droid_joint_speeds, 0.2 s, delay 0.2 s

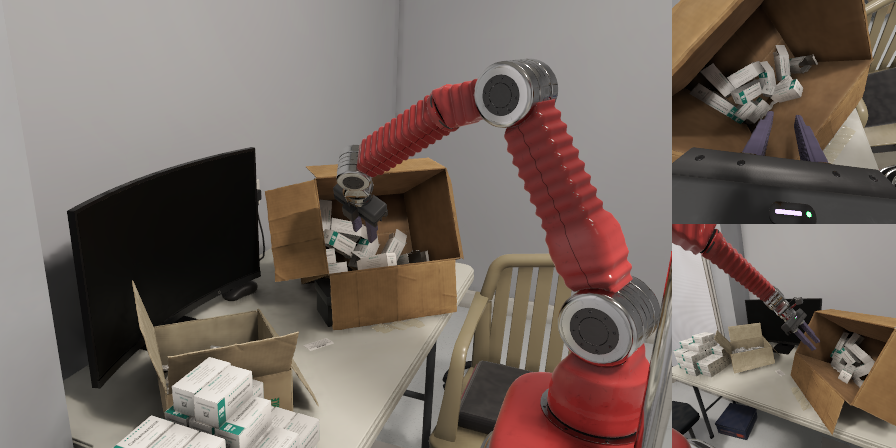R joints 19 25 99 -52 44 -53, 594 -353 967, 16 -63 -76, -90 22 -37, 40. Camera 47 1011 1490, 39 -86 -32, -91 -42 0

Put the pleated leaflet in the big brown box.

[-0.07, -0.31, 0.20, -0.01, 0.07, -0.07, 0.42]
